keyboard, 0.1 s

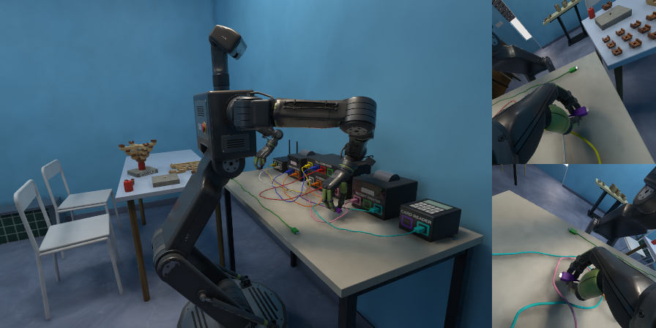R 314 400 898, 4 99 -13, -97 0 -25, 9, tips 15 35 124, 24 60 125, 6 58 124, -10 40 61, -21 40 55. L 66 401 1543, -9 99 12, 83 0 56, 9, tips 15 -37 124, 24 -62 126, 6 -60 125, -10 -40 61, -21 -40 55. Base. Camera 444, -1 24 97, 100 5 0

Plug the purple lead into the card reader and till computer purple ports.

R> d4 r16 s6 q4 x9 L> d4 r18 s12 e3 x9 middle 0 -1 0 ring 0 0 -1
